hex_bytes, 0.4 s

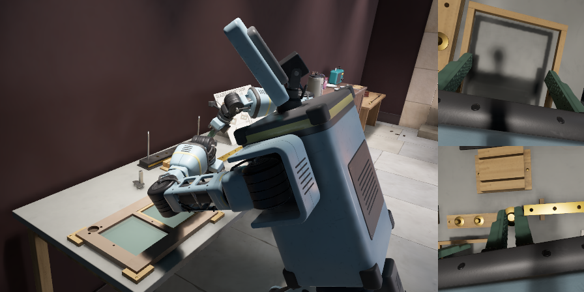R -5 540 1450, -45 87 22, 43 -1 90, 12. L 28 647 1269, 25 87 42, 84 1 -54, 108. Base. Camera 707, 3 37 93, 100 -8 0

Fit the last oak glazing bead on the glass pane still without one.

800800800800800800FFF5107A55099E57DE492000800800800
